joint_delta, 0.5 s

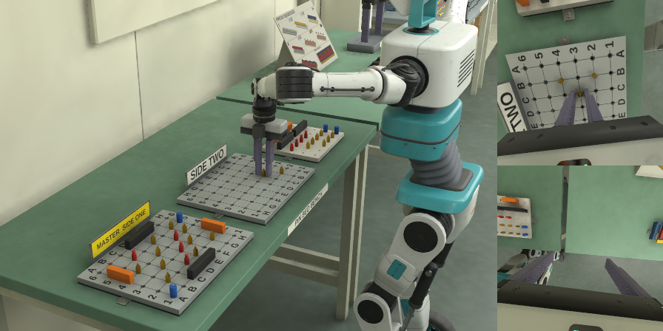R joints -17 109 43 102 114 -109 26, 360 -423 279, 0 0 -100, 0 -100 0, 128. L joints 108 58 -123 113 -88 71 -35, 415 287 16, 0 0 -100, -100 -5 0, 21. Torso joints 372. Base. Camera -422 1834 856, 45 -79 -42, -87 -50 -1

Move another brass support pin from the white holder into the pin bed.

R500500500500500500499500 L535482535518542547528500 B500500500
